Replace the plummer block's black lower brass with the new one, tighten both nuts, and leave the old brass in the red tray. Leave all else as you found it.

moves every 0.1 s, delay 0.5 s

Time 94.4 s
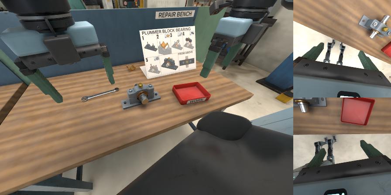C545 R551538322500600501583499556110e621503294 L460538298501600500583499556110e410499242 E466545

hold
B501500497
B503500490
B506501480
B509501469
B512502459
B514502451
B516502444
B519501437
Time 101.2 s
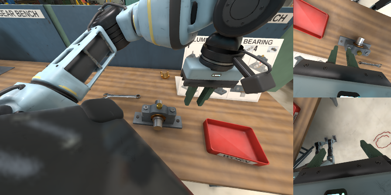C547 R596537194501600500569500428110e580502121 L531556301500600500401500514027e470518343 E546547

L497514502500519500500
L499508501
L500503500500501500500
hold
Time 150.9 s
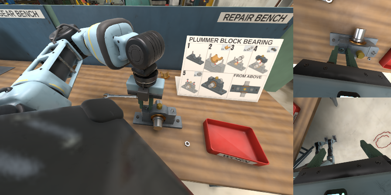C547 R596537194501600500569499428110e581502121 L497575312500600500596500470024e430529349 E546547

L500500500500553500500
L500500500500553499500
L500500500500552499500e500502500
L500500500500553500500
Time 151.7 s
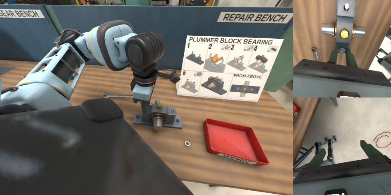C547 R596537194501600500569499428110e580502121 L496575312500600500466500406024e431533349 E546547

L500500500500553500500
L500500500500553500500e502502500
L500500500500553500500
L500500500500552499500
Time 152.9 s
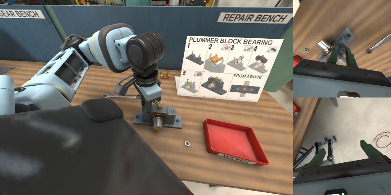C547 R596537194501600500569499428110e581502121 L497575312500600500462500593024e432537350 E546547

hold
hold
hold
L500500500500500500494
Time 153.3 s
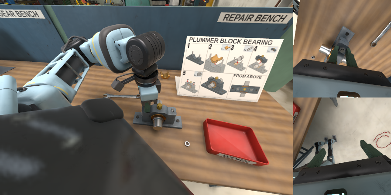C547 R596537194501600500569499428110e581502121 L497575312500600500479500598024e433538350 E546547

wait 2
L500500500500477500500
L500500500500455500500e497495500
L500500500500448500500
L500500499500447500500
L500500499500447500500e498495500
L500500499500447500500
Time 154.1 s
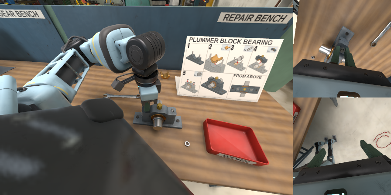C547 R596537194501600500569499428110e581502121 L497575312500600500475500597016e433538350 E546547

L500500499500447500500
L500500499500448500500
L500500499500448500500e500493499
L501500499500447500500
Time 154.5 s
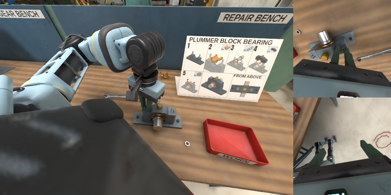C547 R596537194501600500569499428110e581502121 L497575312500600500413500550016e432537350 E546547

L501500499500447500500
L501500499499447500500
L501500499499447500500e499496500
L501500500500448500500
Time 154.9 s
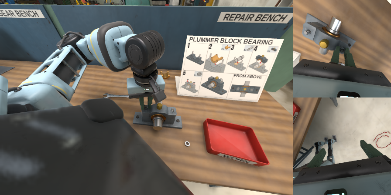C547 R596537194501600500569499428110e581502121 L496575312500600500404500473016e431535349 E546547

L501500500500447500500
L501500500500447500500e499495499
L501500500500447500500
L501500500500447500500
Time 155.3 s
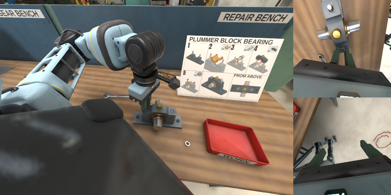C547 R596537194501600500569499428110e581502121 L496575312500600500453500411016e431533349 E546547

L501500500500447500500
L501500500500447500500e499494499
L501500501500447500500
L501500501500447500500
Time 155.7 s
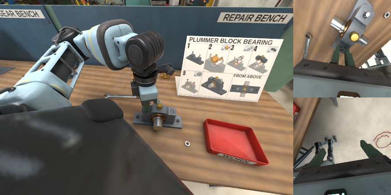C547 R596537194501600500569499428110e581502121 L496575312500600500531500405016e430531349 E546547

L501500501500447500500
L500500501500447500500e497494499
L500500501500447500500
L500500501500451500510
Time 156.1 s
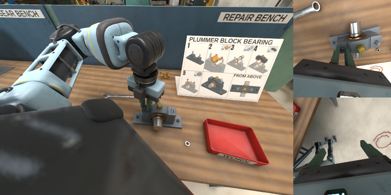C547 R596537194501600500569499428110e581502121 L497575311500600500590500457016e430529349 E546547

L500500501500469500508
hold
hold
L500500500500504500500
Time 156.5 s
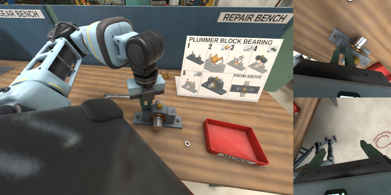C547 R596537194501600500569499428110e581502121 L497575312500600500594500535016e430528349 E546547

L500500500500523500500
L500500500500542500500e502502500
L500500500500551500500
L500500500500553500500
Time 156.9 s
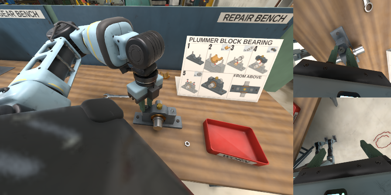C547 R596538194501600500569499428110e581502121 L497575312500600500574500567026e429527348 E546547

L500500500500553500500e502501500
L500500500500553500500
L500500499500553500500
L500501499500553500500
